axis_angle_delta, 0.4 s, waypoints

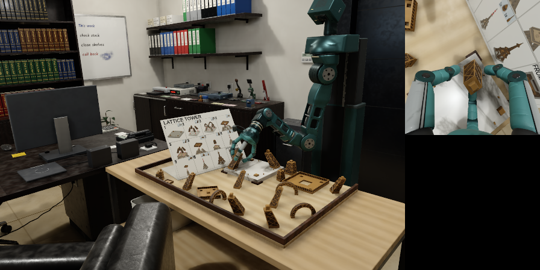R 463 -212 91, 37 -36 -86, -85 -49 -16, 56, tips 0 -36 152, 30 17 152, -33 19 152. Base. Camera 1526 736 594, -64 -72 -26, -74 67 -4

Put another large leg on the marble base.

position: -0.2 0.1 0.4; gripper: 6.4; thumb: 0.0 -0.4 0.1; index: 0.5 0.3 0.0; middle: -0.2 0.1 0.1
base: 0.0 0.0 0.0
